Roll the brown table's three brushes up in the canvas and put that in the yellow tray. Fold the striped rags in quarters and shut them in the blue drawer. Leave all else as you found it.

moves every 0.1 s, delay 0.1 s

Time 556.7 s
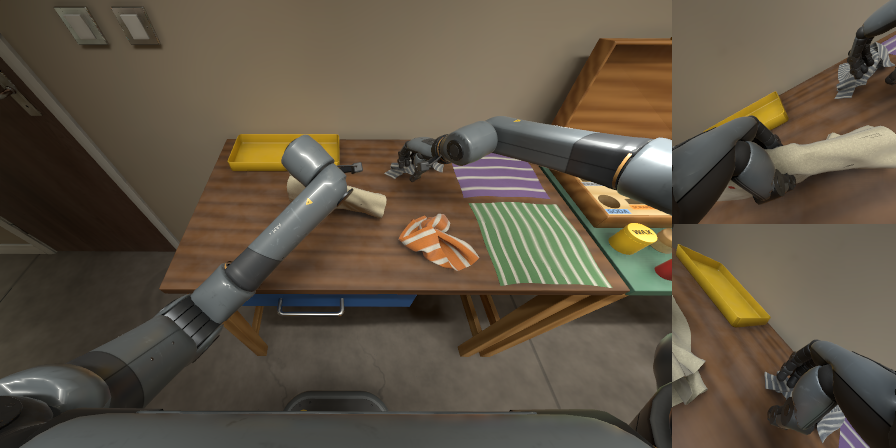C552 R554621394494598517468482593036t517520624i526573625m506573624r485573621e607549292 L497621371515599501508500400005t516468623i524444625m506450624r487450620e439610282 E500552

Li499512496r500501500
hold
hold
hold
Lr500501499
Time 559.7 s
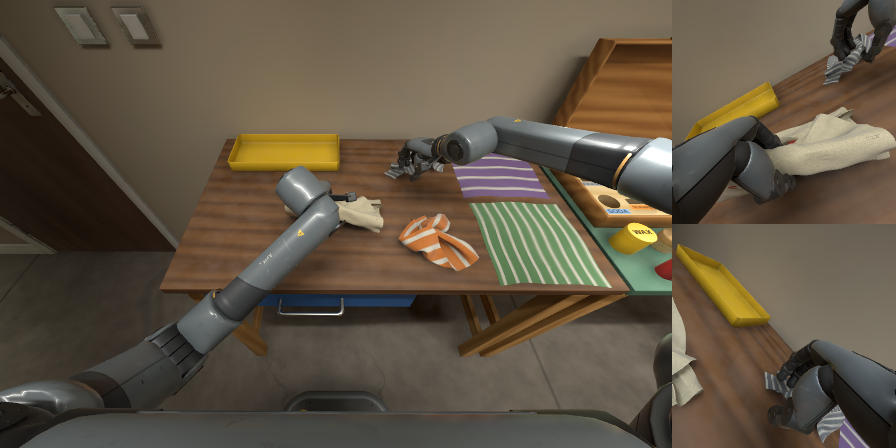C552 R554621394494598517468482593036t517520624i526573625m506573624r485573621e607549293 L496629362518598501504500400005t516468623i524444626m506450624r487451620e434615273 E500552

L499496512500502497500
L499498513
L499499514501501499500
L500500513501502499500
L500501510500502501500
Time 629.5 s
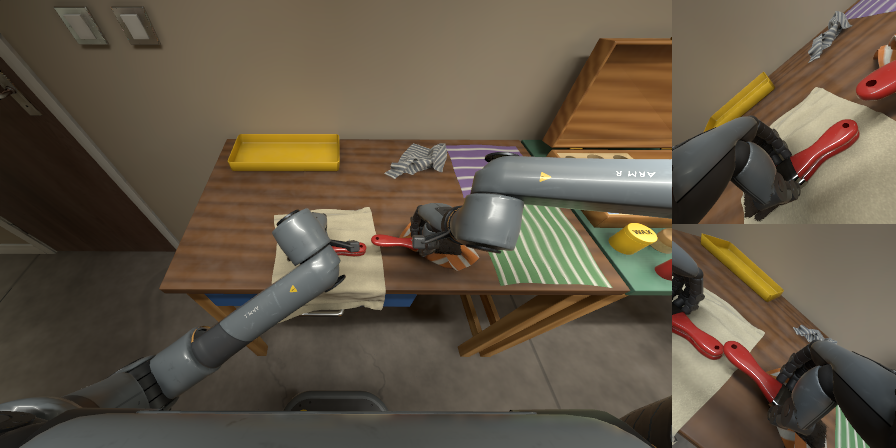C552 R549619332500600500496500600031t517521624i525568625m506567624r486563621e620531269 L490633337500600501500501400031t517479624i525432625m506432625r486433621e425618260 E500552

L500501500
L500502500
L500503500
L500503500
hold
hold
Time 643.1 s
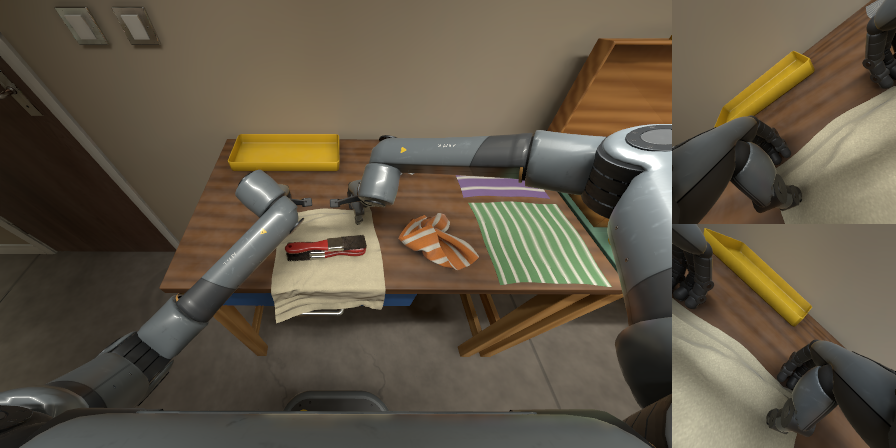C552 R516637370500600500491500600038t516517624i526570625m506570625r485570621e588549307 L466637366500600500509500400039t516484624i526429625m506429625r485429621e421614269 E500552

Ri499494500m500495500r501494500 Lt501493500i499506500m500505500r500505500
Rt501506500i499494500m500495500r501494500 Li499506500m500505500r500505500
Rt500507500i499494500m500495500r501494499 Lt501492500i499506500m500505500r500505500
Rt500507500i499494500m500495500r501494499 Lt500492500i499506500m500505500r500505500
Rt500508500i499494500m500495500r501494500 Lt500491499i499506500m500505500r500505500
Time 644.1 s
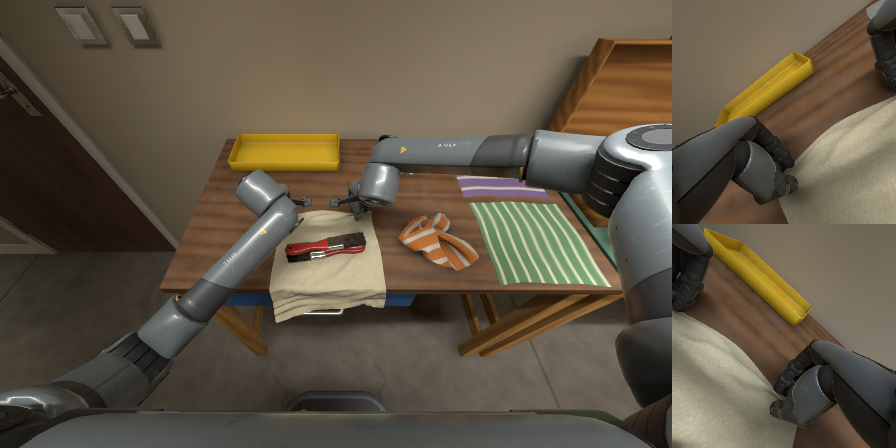C552 R516637370500600500491500600007t517530624i524551625m506555625r487552621e588549307 L466637366500600501509501400008t517470624i524447626m506445625r487444621e421614269 E500552

Rt500507500m500495500 Lt500493500m500506500r500505500
Rt500507500i500497499m500494500 Lt500493499m500506499r500506500
Rt500508500 L499505502t500492500r500505500
Rt500506499i500499500m500499500 Lt500491499
Rt502517495i499493498m500496498 Lt501491498i500503499
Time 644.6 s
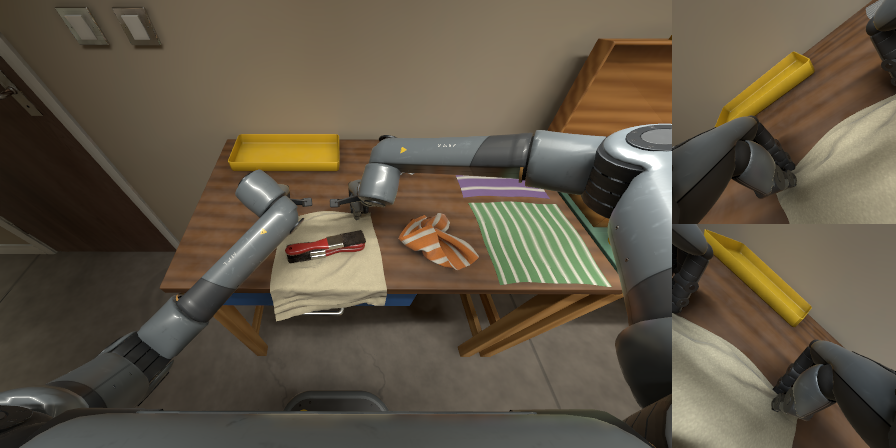C552 R516637370500600500491500600000t516534625i524548624m506548625r487548621e588549307 L466637366501600501509501400000t516466625i524451624m506452624r487452621e421614269 E500552

Rt503528489i499487494m500493496 Lt502479493i499510496m500506498
Rt505534485i499483492m500490495 Lt504470487i499516493m500509496
Lt504467485i499517492m500509495
Rt505533485 L499505502500500501500m500509495
hold
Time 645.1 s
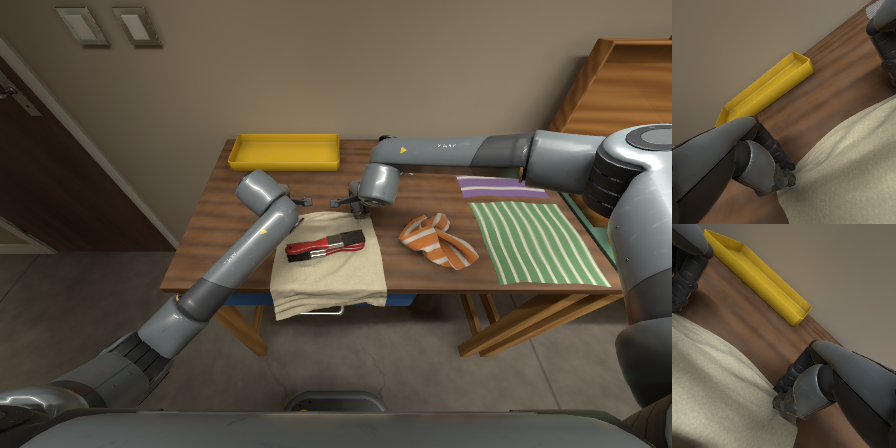C552 R516637370500600500490500600000t516536625i524548624m506548625r487548621e588549307 L466637366500600501509501400000t516465625i524452624m506452625r487452621e421614269 E500552

R501504503
L499505502
hold
L499505502
R501503503 L499505503
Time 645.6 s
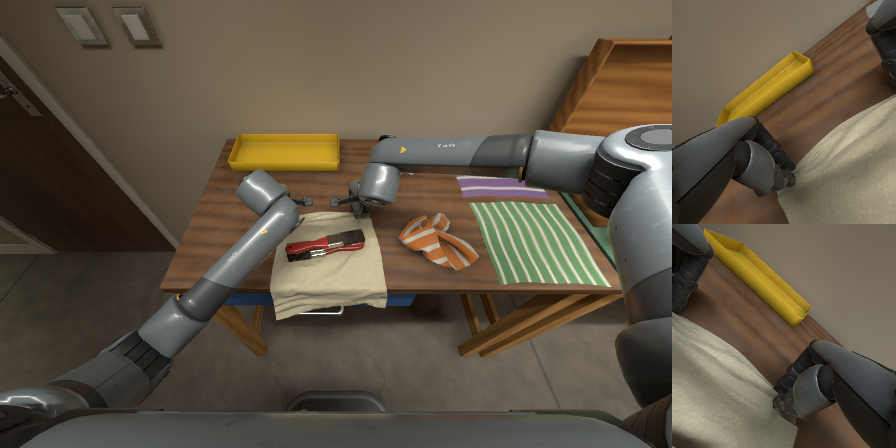C552 R516637370500600500491500600000t516536624i524548624m506548625r487548621e588549307 L466637367500600501509501400000t516465625i524452624m506452625r487452621e421614270 E500552

hold
R500504503
L499505502
R500503503
hold
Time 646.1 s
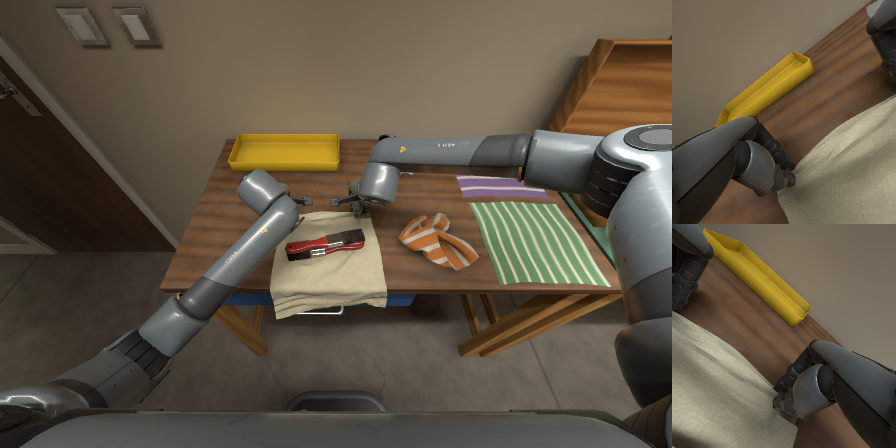C552 R516637371500600500491500600000t516536624i524548624m506548625r487548621e588549308 L466637367500600501509501400000t516465625i524452624m506452625r487452621e421614270 E500552

L499505503
R501503503
hold
L499505502
hold
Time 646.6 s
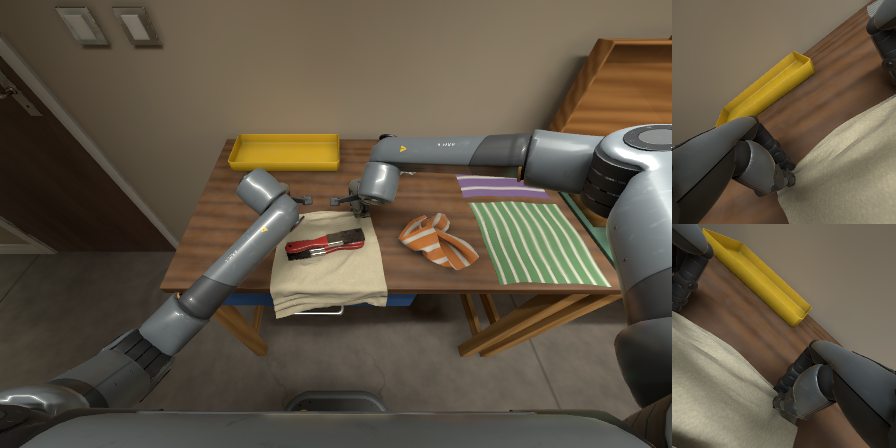C552 R516637371500600500491500600000t516536624i524548624m506548625r487548621e588549307 L466637368500600501509501400000t516465625i524452624m506452625r487452621e421613270 E500552

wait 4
R500500503 L499501502
R500496504 L499497503e497496503
R500493504 L499494504
R500490502 L499491502
R500490501 L500490500
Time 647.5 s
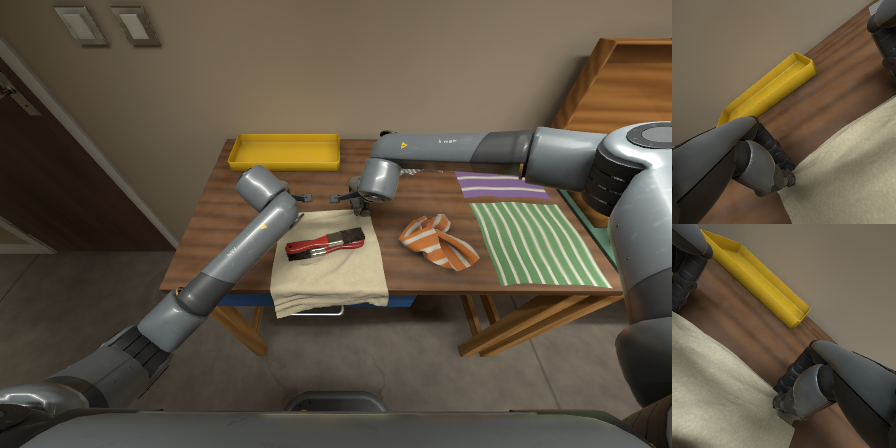C552 R516635371500600500490500600000t516536624i524548624m506548625r487548621e588548306 L466635368500600500509500400000t516465624i524452624m506452625r487452621e421612271 E500552

R500491502 L500491501
L500495501
R500499501
hold
hold
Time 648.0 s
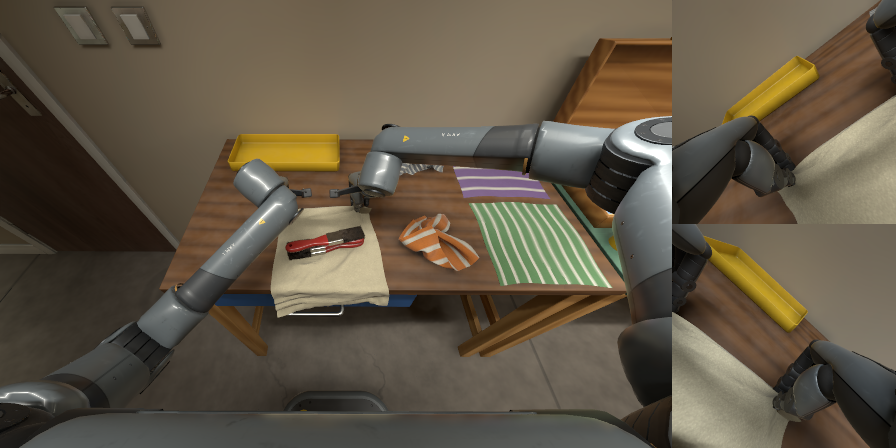C552 R516633372500600500491500600000t516536624i524548624m506548625r487548621e588547306 L466633368500600500509500400000t516465624i524452624m506452625r487452621e421612272 E500552

R501499500501501500500 L500500505501501500500
R501500502501502500500 L501500510501502500500
R501500503502502500500 L501500512501502500500
R501500503502502500500 L501500512502502500500
R501500501502502500500 L501500512502502500500
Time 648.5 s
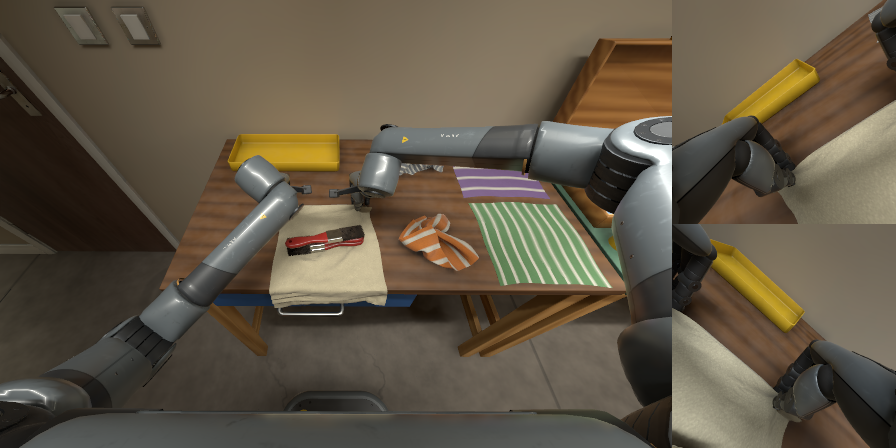C552 R517632373500600503493497600000t516536624i524548624m506548625r487548621e588547306 L466633373500600503506503400000t516465624i524452624m506452625r487452621e421611274 E500552

R501500501502503500500 L501500511502502500500
R501500502 L501500511502502500500
R501500503501502500500 L501500512502502500500
R501500506502502500500 L501500513502502500500
R501500509 L501500512502501500500
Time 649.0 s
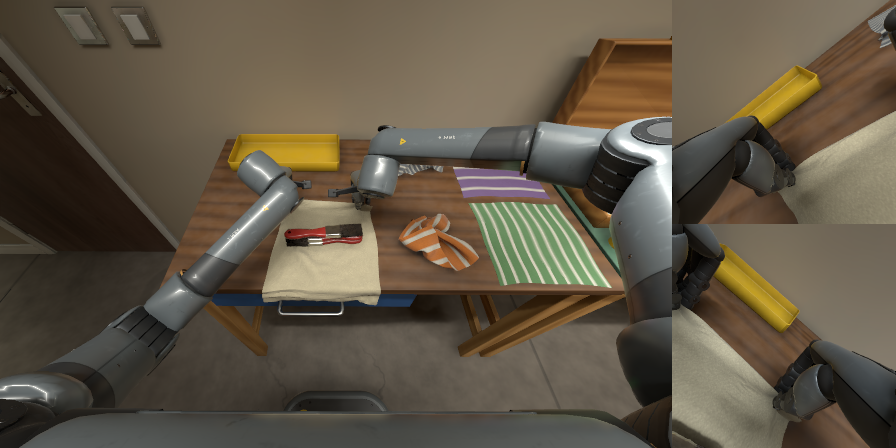C552 R518632375500600506498494600000t516536624i524548624m506548625r487548621e587548307 L467633380500600506502506400000t516465624i524452624m506452625r487452621e423609278 E500552

R501500511501500500500 L501499512
R501500511501500500500 L501499513502501500500
R502500511502501500500 L501500513
R501500511 L501500512
R501500511 L501500512501500500500
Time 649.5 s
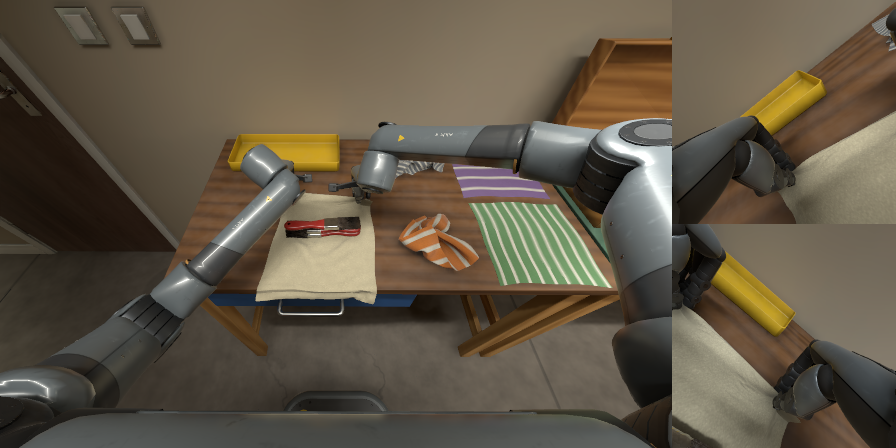C552 R518632381500600508499492600000t516536624i524548624m506548625r487548621e585549308 L467633387500600508501508400000t515465624i524453624m506452625r487452621e425607282 E500552

R501500511501500500500 L501499513502500500500
R501500511502501500500 L501499513502501500500
R501500511502501500500 L501500512502501500500
R501500510 L501500512
R502500511502500500500 L501500512501500500500
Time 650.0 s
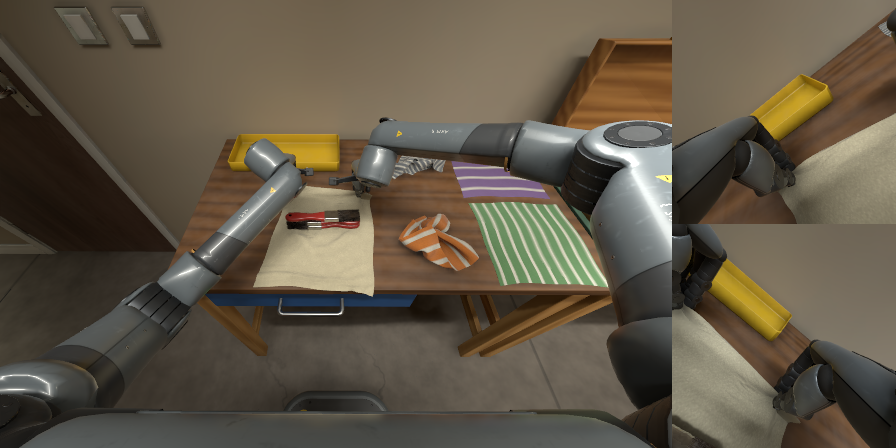C552 R519632387500599510499490599000t516536624i524548624m506548625r487548621e583550309 L468633394500599511500511401000t515465624i524453624m506452625r487452621e427604286 E500552

R502500511 L501499513502501500500
R501500511501501500500 L501499513
R501500511501501500500 L500499512501500500500
R501500511502501500500 L500500512502500500500
R501499511 L501500512
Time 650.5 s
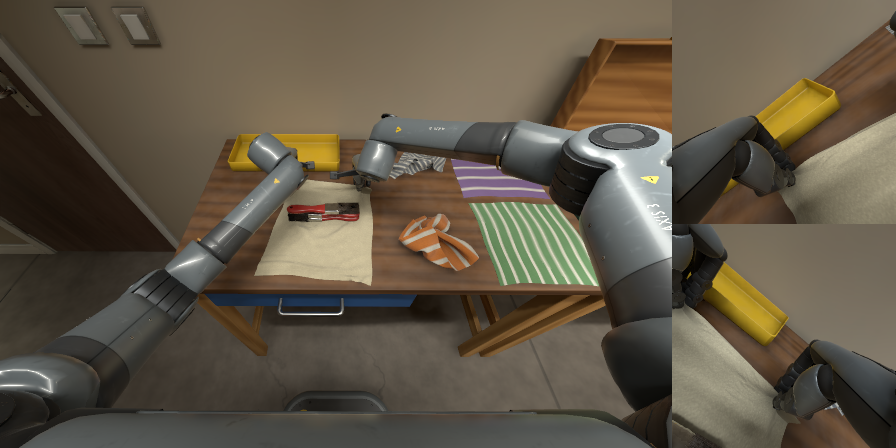C552 R519632393500599513501487599000t516536624i524548624m506548625r487548621e580551310 L468633401500599513500513401000t515465624i524453624m506452625r487452621e430602290 E500552

R501499510 L501499512502501500500
R501500506501500500500 L501500507
hold
hold
hold
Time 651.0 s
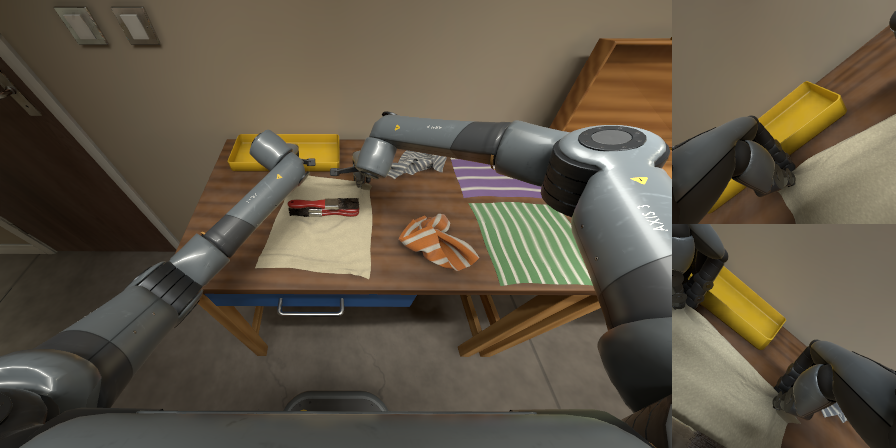C552 R520632396501599514501486599000t516536624i524548624m506548625r487548621e579552310 L469632404500599515499515401000t515465624i524453624m506452625r487452621e431600292 E500552

hold
hold
R500497498501500501500 L499496497501500500500
R500494495503500501500 L499491494503500500500
R500491492505500500500 L500487490504500500500
R500489490506500500500 L500485487505500500500
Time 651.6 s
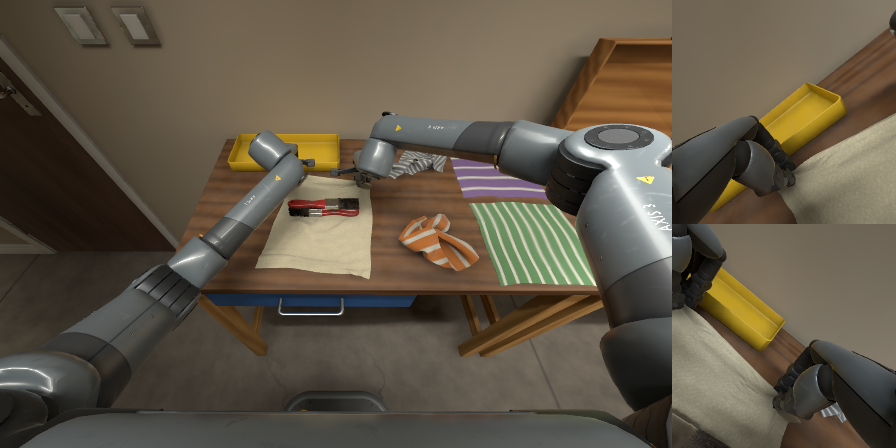C552 R520631395500599517501483599000t516536624i524548624m506548625r487548621e581550309 L469630403500598518499518402000t515465624i524453624m506452625r487452621e429602290 E500552

R500489490506500500500 L499484487506500500500
R500489490506500500500 L499485486507500500500e488507488
R500490490506500500500 L500486486507500500500
R500490489507500500500 L500486485506500500500
R500491489507500500500 L500487484506500500500
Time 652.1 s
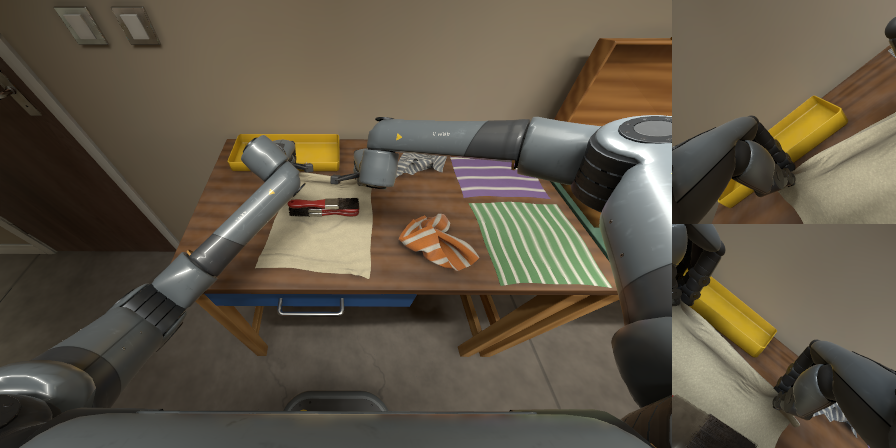C552 R520625390500596529501471596000t516536624i524548624m506548625r487548621e587547307 L469622395500596529499529404000t515465624i524453624m506452625r487452621e424606282 E500552

R500492488506500500500 L499488483506500500500
R500492487506500500500 L499490482506500500500
R500493486506500500500 L499491482506499500500
R500495486505500499500 L500493481506500500500
R500496486505500499500 L500495480506500500500
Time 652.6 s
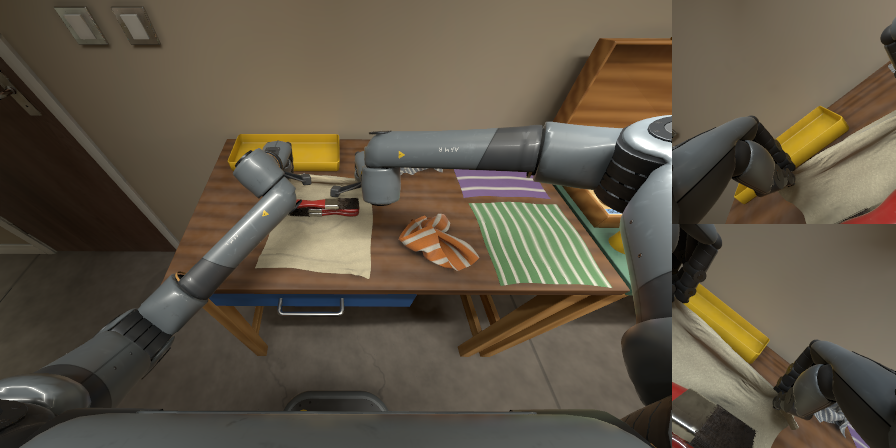C552 R520620383500592540501460592000t516536624i524548624m506548625r487548621e591546305 L469615386500591540499540409000t515465624i523453624m506452624r487452621e420611273 E500552

R500497486506501500500 L500496480506500500500
R498498485506500501500e500495500 L500497480506500501500
R495501483505499501500e484473507 L499499479506500501500
R498501484505500500500e465453512 L499502479505500500500
R500502486505500499500e456453511 L499506481505500499500
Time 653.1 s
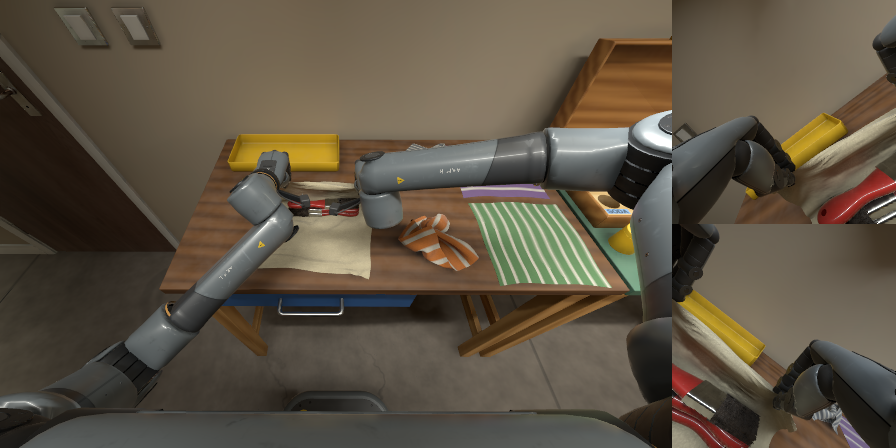C552 R518620375499587549501451587000t516536624i524548624m506548625r487548621e584536307 L468614375500586551499551414000t515465624i523453624m506452624r487452621e416615261 E500552

R502503488505500499500e457462507 L499508482505500500500
R503503491504501499500e468477504 L500507486504500500500
R503503494503501499500e480491503 L501506490
Re490498502 L501504495501500500500
hold
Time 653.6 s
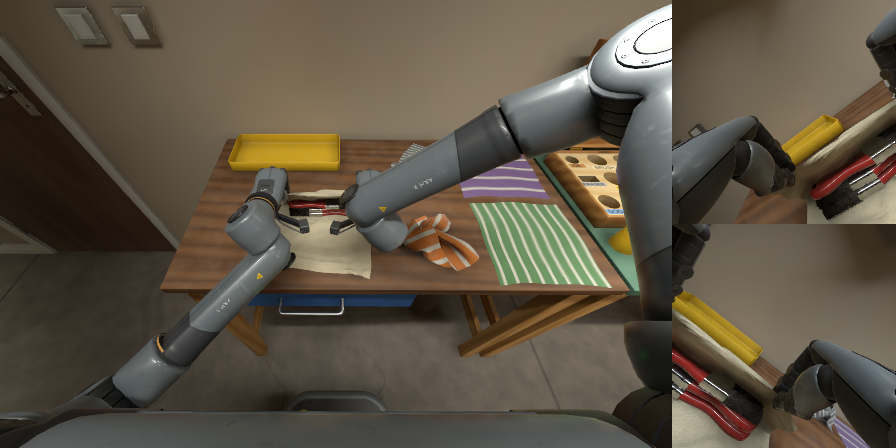C552 R519621370501583556501444583000t516536624i524548624m506548625r487548621e570525310 L468617367501583556499556417000t515465624i523453624m506452624r487452621e416617252 E500552

R500500500
hold
hold
hold
R500501498 L500501498
R500502497e497498500 L500503496
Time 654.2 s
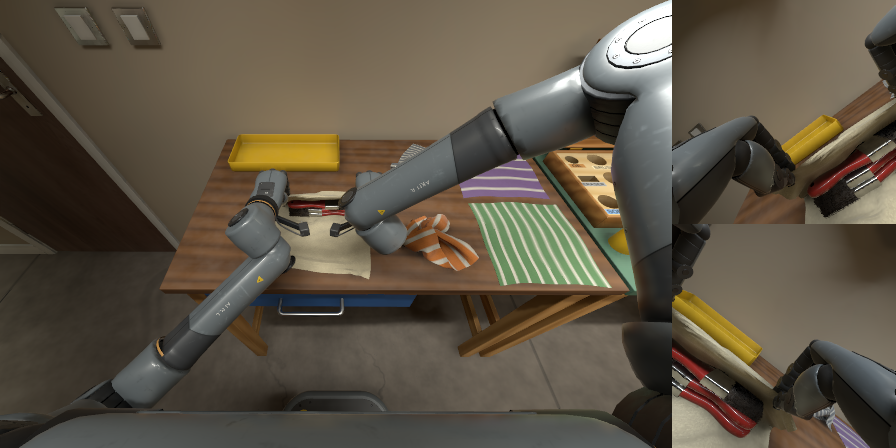C552 R519621370501583556501444583000t516536624i524548624m506548625r487548621e570525310 L468618367501583556499556417000t515465624i523453624m506452624r487452621e416617251 E500552

R500502495501500500500e492498501 L500505494501500500500
R500503494e490498501 L499505493
R500504494501500500500e491498501 L499506493501500500500
R500504494e491499501 L500508494
R501504495e493499501 L500508495
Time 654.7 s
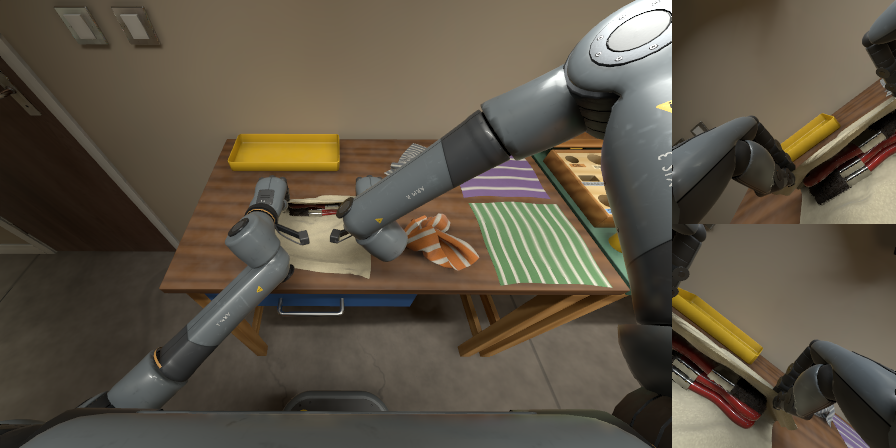C552 R519623367501582557501443582000t516536624i524548624m506548625r487548621e566524310 L468620364501582558499558418000t515465624i523453624m506452624r487452621e416618247 E500552

R501505495e494500501 L500508495
R500505495e494503502 L500508495
R500505495e495501501 L500508496
R500504496e496502501 L499507497
R500503497e497502501 L499505498
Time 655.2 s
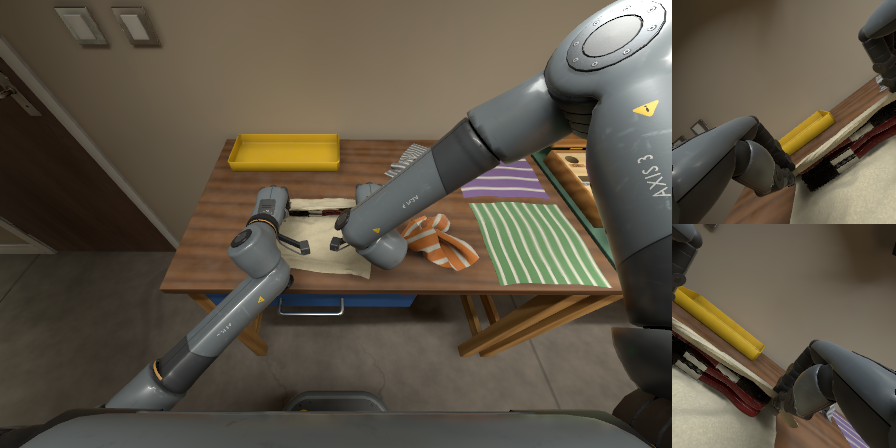C552 R519625365501582557501443582000t516536624i524548624m506548625r487548621e563524311 L468625362501582557499557418000t515465624i523453624m506452624r487452621e416618244 E500552

hold
L500501500
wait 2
Rt505532486m500491495 L500500499t505468486
R500501498t504523490i499492496m500497496r500504500 L500501498t504476490i499507496m500502497r500496500
R501502497t502506497i501507501m500510500r499513501 L500502497t502493496i501494500m500490500r499487501
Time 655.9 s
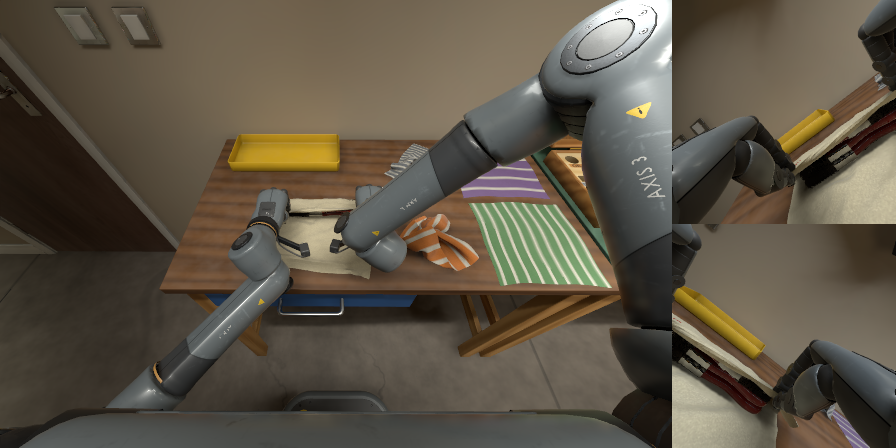C552 R519626364501582557501443582000t516536624i524548624m506548625r487548621e562525311 L468626361501582557499557418000t515465624i523453624m506452624r487452621e416618243 E500552

R501502496t501494499i501515501m500515500r499515500 L500502496t501506499i501486501m500485500r499484500
R500502496t501490500i501516500m500514500e496500500 L500502496t501509500i502484501m500485501r499489500
R499503496t500489501i501513500m500509500r499507499e495500500 L500503496t501511501i501486500r499493499e497499498
R499503495498500500500t500495501i500505500e498499500 L500503496498500500500t500505501i501494500m500496500
R500503494496500500500t500499500m500501500r500502500e501497499 L500504495496500500500t500501500i500499500
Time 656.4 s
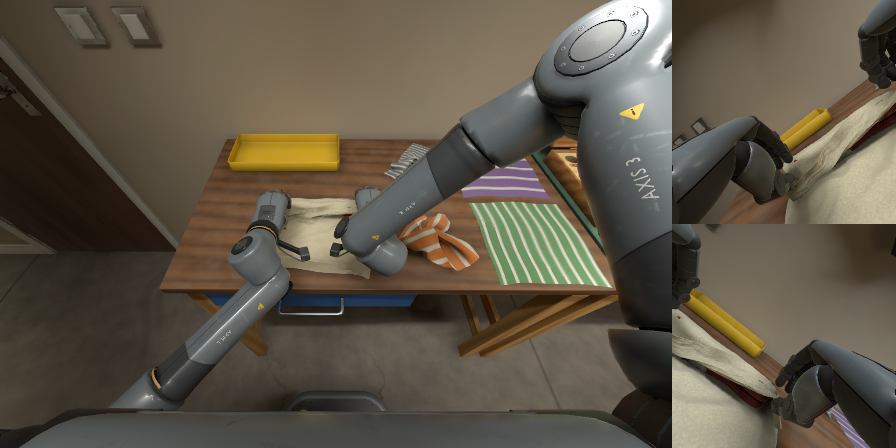C552 R519627362501582557501443582020t517529624i525566625m506565624r486564621e561525311 L468627359500582557499557418021t517471623i525434625m506435625r486436621e415618241 E500552

R501504493494500500500i500499500 L501505494494500500500
R501505491492500500500 L501506493492500500500
R500505490490500500500 L500505493491500500500
R499504491490500500500 L500504493490500500500
R500503492489500500500 L500503494490500500500
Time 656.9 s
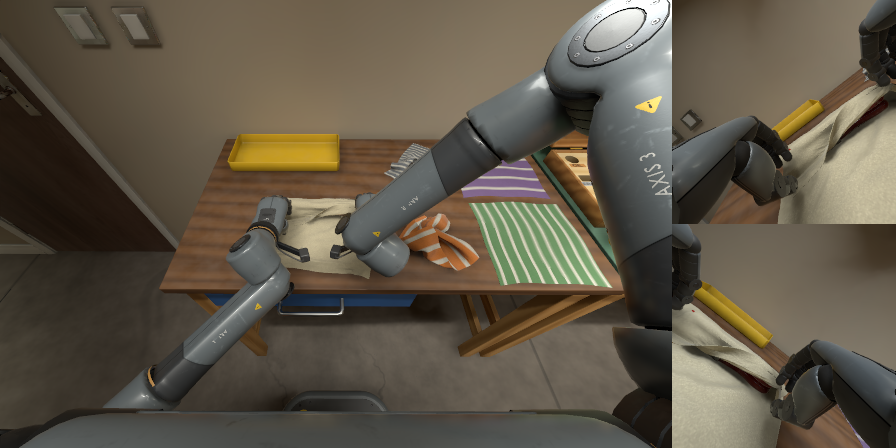C552 R519630357501590543501457590020t517529623i525565625m506565624r486565621e563522310 L468630355500590544499544410021t517471623i525435625m506434624r486434621e414617243 E500552

R501503492489500500500 L500503494490500500500
R501501491490500500500 L500501494490500500500
R500500490490500500500 L500500493490500500500
R500500489490500500500 L500499492490500500500
R501499489491500500500 L501499491490500500500
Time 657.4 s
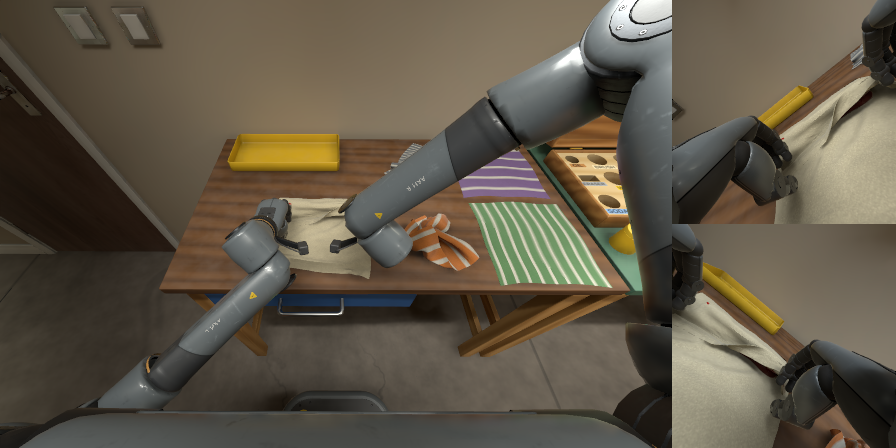C552 R519631352500596526501474596020t517529623i525565625m506565624r486565621e566517308 L468631351500596528499528404021t517471623i525435625m506434624r486434621e414617247 E500552

R501499491494500500500 L501499492492500500500
R500500493496500500500 L500499494495500501500
hold
R500499500499500500500 L500500499499500500500
hold
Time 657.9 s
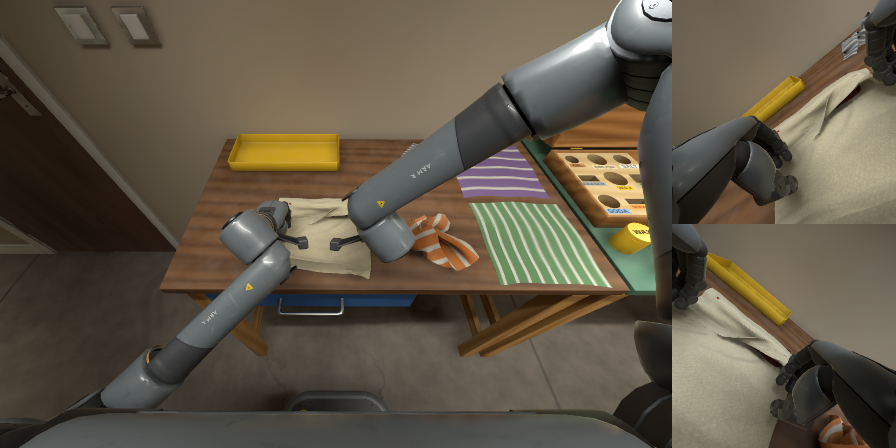C552 R519631348500598518501482598020t517529623i525565625m506565624r486565621e567515307 L468631348500598518499518402021t517471623i525435625m506434624r486434621e415617249 E500552

R500500500
hold
hold
R498500495499500500500t500494500i501505500m500505500r499506500 L497500496499500500500t500506500i501494500m500494500r499494500e495497498
R495500489498500500500t500488500i501511500m500511500r499510500 L494500492498500500500t500512500i501489500m500489500r499489500
R492499483497500500500t500486500i501513500m500514500r499511500 L491500488497500500500t500514500i501487500m500487500r499487500
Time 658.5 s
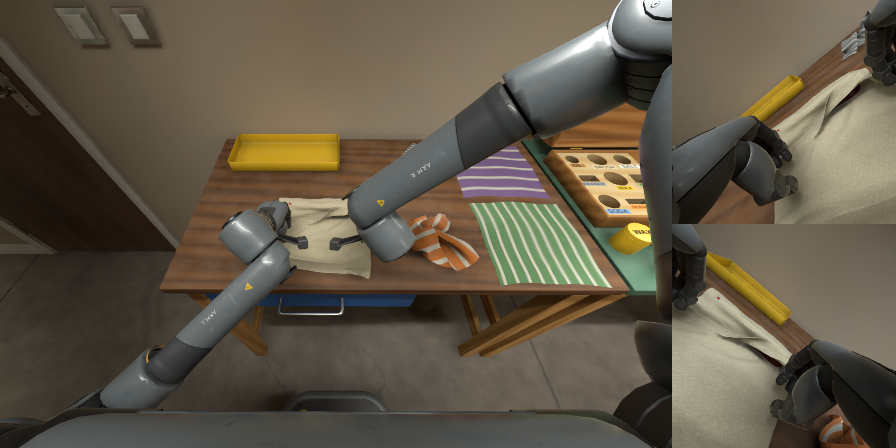C552 R518631346500599516501484599026t517526624i525568625m506568624r485569621e566515306 L467631346500599517499517401027t517474623i525431625m506431624r485431621e413616248 E500552

R491500480496500500500r499509500 L489500485496500500500i501491500
R492500480496500500500 L490500485495500500500
R493500481496500500500m500501500 L493500486495500500500
R495501482495500500500i500501500 L494501487495500500500
R496501484495500500500r500501500 L496501487495500500500
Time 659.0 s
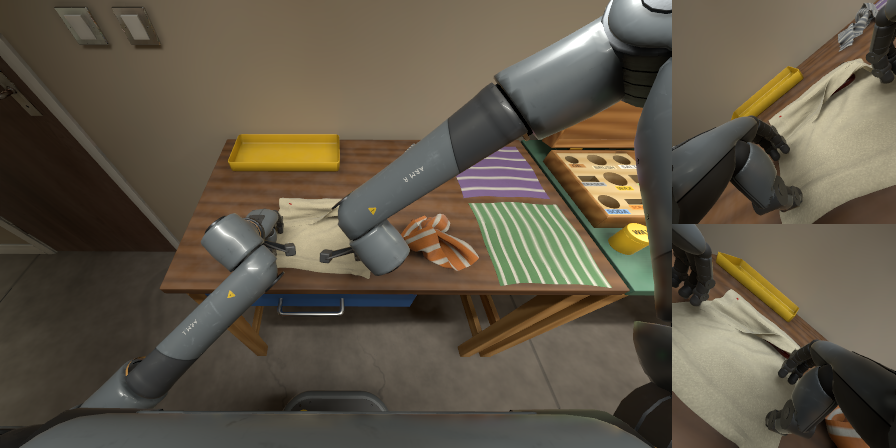C552 R514631336500600509501491600050t517514623i526579625m506580624r484580621e565514306 L463632339500600509499509400050t517486623i527420625m506420624r484420621e410615243 E500552

R497501485496500500500 L498504487495500500500
R498502486496500500500 L500508489496500500500
R499508488496500500500 L500511492497500500500
R500514490496500500500 L500512495497500500500
R501515495 L500511498
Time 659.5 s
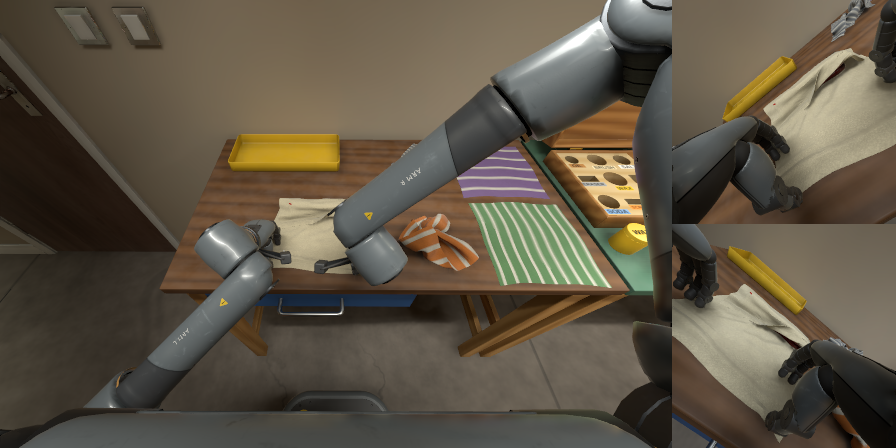C552 R513634328500600502501498600050t517513623i527580625m506580624r484580621e564516308 L462635333500600501499501400050t517486623i527420625m506420624r484420621e410615240 E500552

R500511499 L500509500
R500507500 L500505500
R500503500 L500505499
R500503500
hold
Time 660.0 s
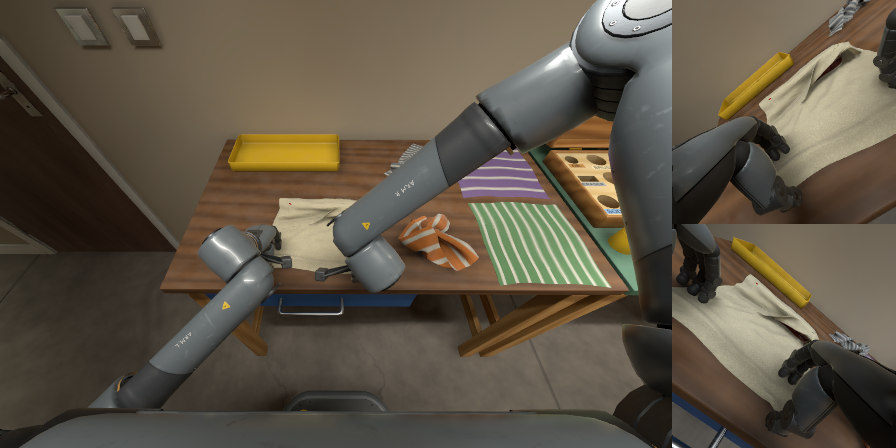C552 R513638327500600500501500600050t516514623i527580625m506580624r484580621e563518309 L462638333500600501499501400049t517486623i527420625m506420624r484420621e410616239 E500552

hold
R500503501t501505500i500495500m500495500r500495500 L500505501t500494500i500505500m500504500r500505500
R500503502 L500505502
R500503503i500495500m500495500r500495500 L500505502m500504500r500505500
R501503504i499494500m500495500r500495500 L499505503i500505500m500504500r500505500
R501503504t500505500m500495500r500495500 L499505504i500505500m500504500r500505500
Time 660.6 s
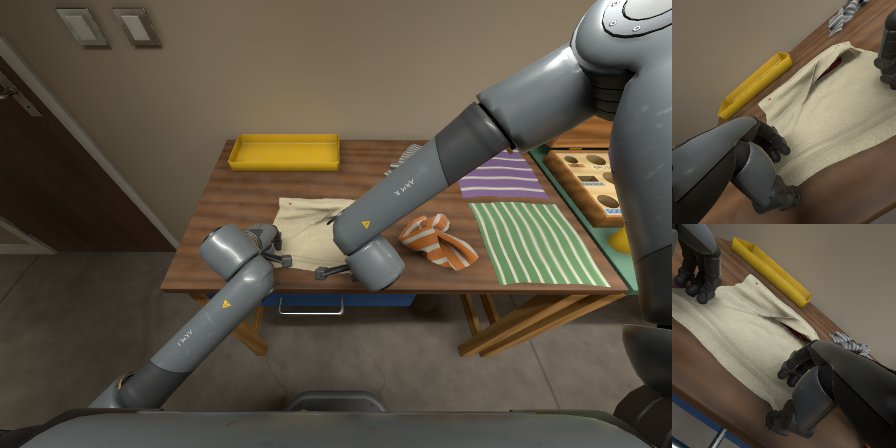C552 R513638328500600500501500600044t517515623i526575625m506574624r485574621e563518309 L462638334500600501499501400043t516484623i526424625m506425624r485426621e410616240 E500552

Rt500505500i499494500m500495500r500495500 Lt501495500i500505500m500504500r500504500
R500503503t500505500i499494500m500495500r500495500 L499505503i500505500m500504500r500504500
R500503504t500506500i499494500m500495500r500495500 L499505503t501495500i500505500m500504500r500504500
Ri499493500m500495500r500495500 L499505503t500494500i500505500m500504500r500504500
R501503503t501506500i499493499m500495500r500495500 L500505503i500505500m500504501r500504500
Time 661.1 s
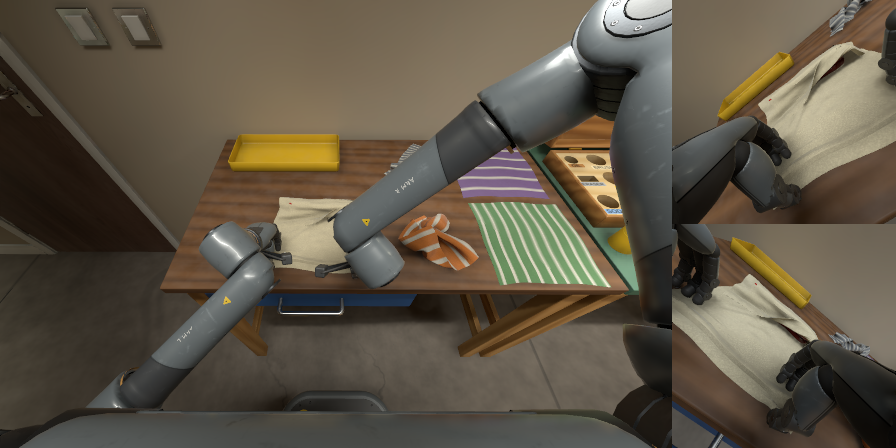C552 R513638329500600500501500600033t516518624i525568625m506566624r486566621e563518309 L462638335500600501499501400035t516483624i526431625m506431624r486433621e410616241 E500552

R501503503t501507500i499493499m500495500r500495500 L500505503t500493500i499505500m500504501r500504500
R500503504i499493500m500495500r500495500 L499505503t501493500i499505500m500505500r500504500
R500503505t500508500m500495500r500495500 L499505503t501493500i499506500m500505500r500504500
Rt500509500i500495500m500495500r500495500 L500505504t501492500i499506500m500505500r500504500
R501504504t500509499i499493499m500495500r500495500 L500505504t500491500i499506500m500505500r500504500
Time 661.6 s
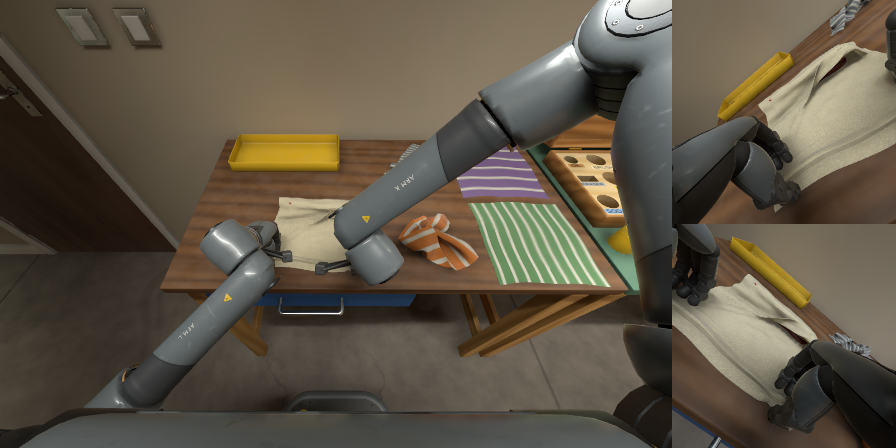C552 R513638330499600500501500600021t516521624i525558625m506558625r486558621e563518309 L462638336500600500499500400024t516479624i525439625m506439625r486439621e411616242 E500552

R501504505t501510499m500495500r500495500 L500505504t500490500i499506500m500505500r500504500
R501504505t501511499i499494500m500495500r500495500 L499506504t501489499i499507500m500505500r500504500
R500504505i500496500m500495500r500495500 L499506504t501488499i499507500m500505500r500504500
Rt501509499i500495499m500495500r500494500 Lt501487499i499508499m500506500r500505500
Rt501510499m500495500 Lt501490499i499507498m500506500r500505500
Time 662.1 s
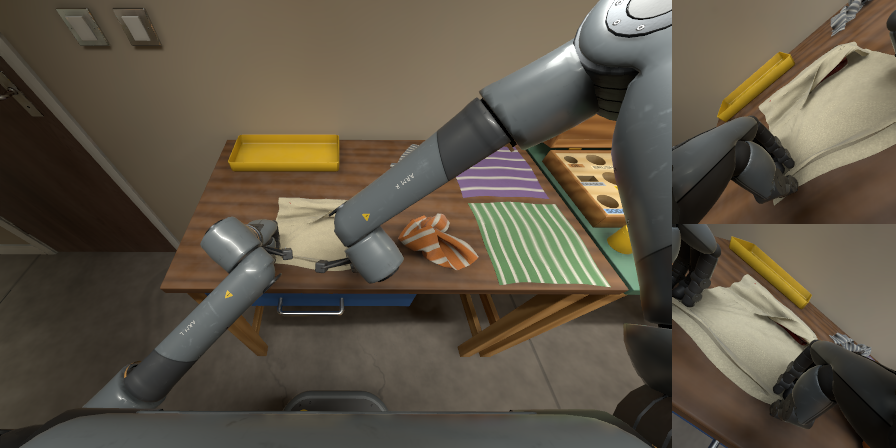C552 R513638331499600500501500600007t516527624i524550625m506551625r487550621e563518309 L462638337500600500499500400008t516471625i524448625m506447625r487446621e411616243 E500552

Rt501510499 Lt500489499m500506500r500505500
Rt501509500 Lt500489499r500505500
Rt501510499i500499500 Lt500489499
R501504504t501510499 Lt501488498
R501504504t501512499 Lt501488498i500499500m500502499
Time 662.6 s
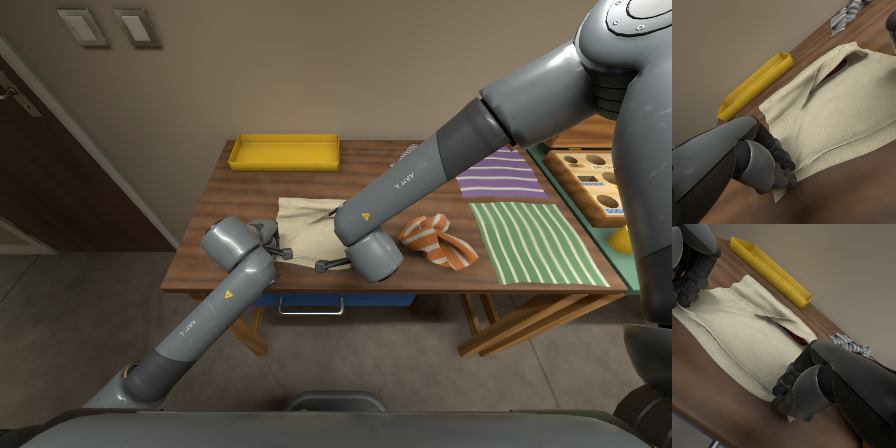C552 R513637331499600500501500600000t516534625i524548624m506548625r487548621e563518309 L462637337500600500499500400000t516465626i524451624m506451626r487452621e411616243 E500552

Lt502481494i499506498m500505497
Rt501512498 Lt503471489i499513495m500508496
Rt502519494i499493497m500496498 Lt505464484i499518492m500510494
Rt503529488i499487494m500493495
Rt505535484i499483492m500490494 L499505503
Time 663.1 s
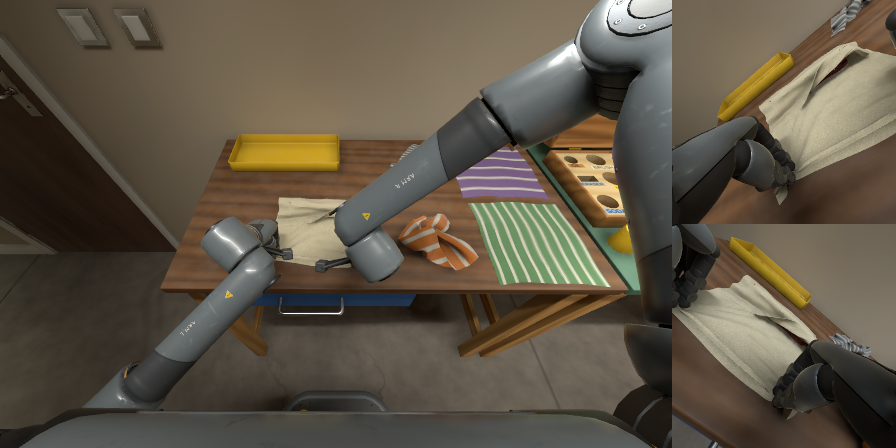C552 R513637331499600500501500600000t516539625i523546623m506549625r487548621e564518309 L462638337500600500499500400000t516463625i524450625m506451625r487452621e411616243 E500552

R500501503 L499503503
R501498504 L500500504
R501494505 L500496505
R500491505t505533485 L500492505
R500490505499500500500 L500490505500500500500
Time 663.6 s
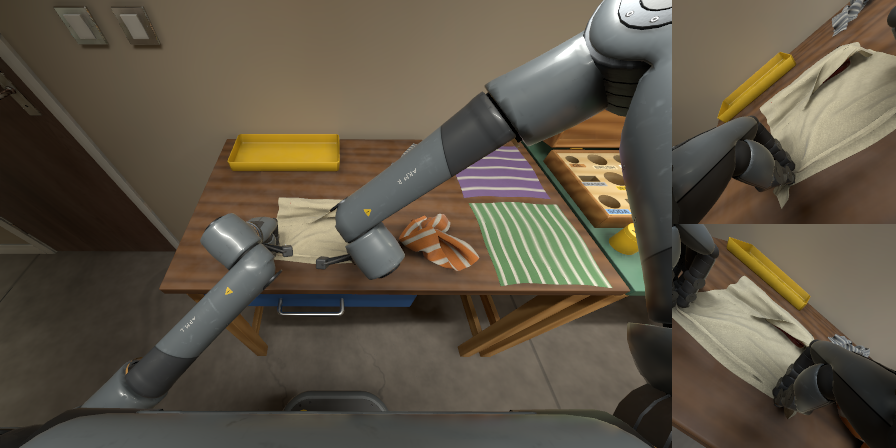C552 R513635332500600500501500600000t515540625i523546623m506549625r487548621e564516307 L462636338500600500499500400000t516463625i524450625m506451625r487452621e411616244 E500552

R500490506498500499500 L500489505499500500500
R500490507498500499500e500490495 L500490506498500500500
R500492507498500500500e501491495 L501491507498500500500
R500494506 L500494506
R500496504 L500496504
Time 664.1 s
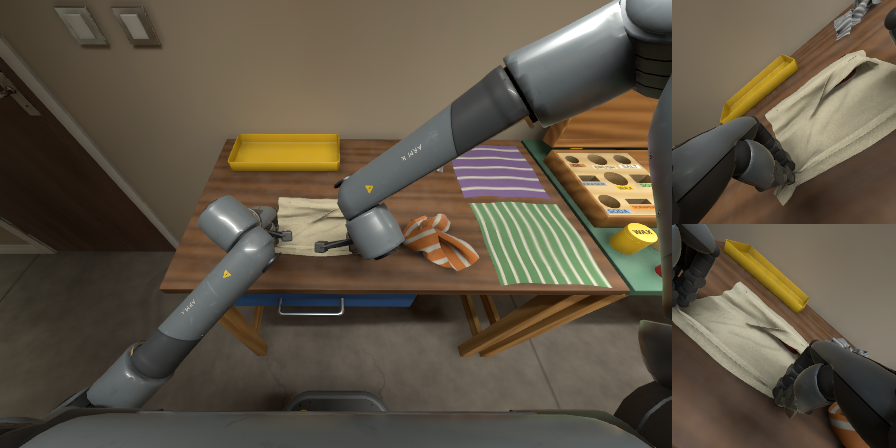C552 R513630336500600497501503600000t515540625i523546623m506549625r487548621e565511305 L462631341500600497499497400000t516463625i524450625m506451625r487452621e412616250 E500552

L500498501
R500499500
hold
hold
R501495502499500500500 L500496502499500500500e498497507
R501489505498500500500 L501491504498500500500
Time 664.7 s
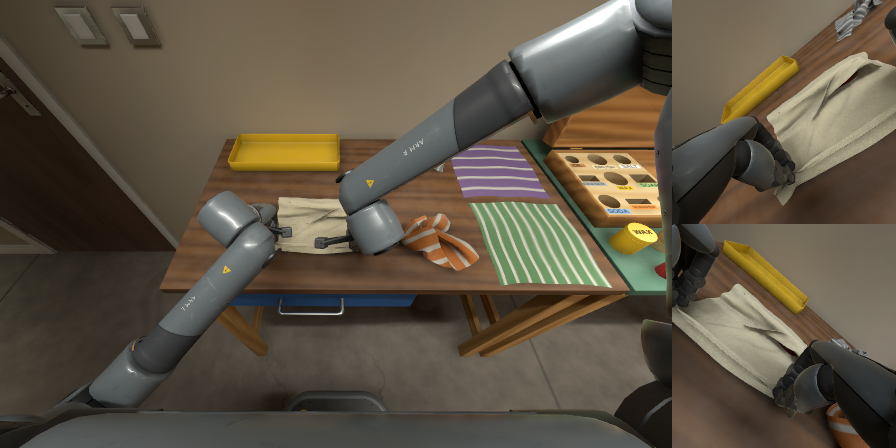C552 R513629336500600497501503600000t515540625i523546623m506549625r487548621e566510304 L462630341500600497499497400000t516463625i524450625m506451625r487452621e412615252 E500552

R501484509498500500500 L501487507498500500500
R501482510498500500500 L501485509498500500500
R501480512497500500500 L501484510497500500500
R501481513497500500500 L501485511497500500500
R501482515498500500500 L501486512497500500500
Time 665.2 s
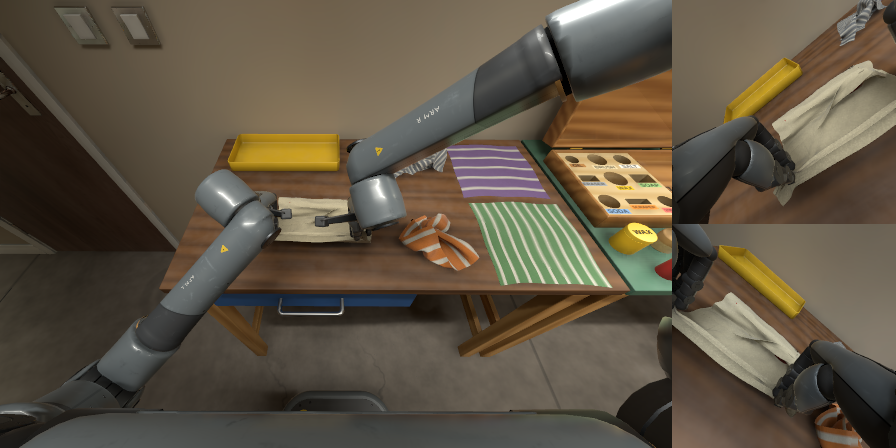C552 R513620341500600492501508600000t515540625i523546623m506549625r487548621e571505300 L462622346500600493499493400000t516462625i524450625m506451625r487452621e414613262 E500552

R501484515497500500500 L501486513497500500500
R501485516496500500500 L501487514497500500500
R501486517496500500500 L501488514497500500500
R501486519496500500500 L501489515496500500500
R501487520495500500500 L501489516495500500500
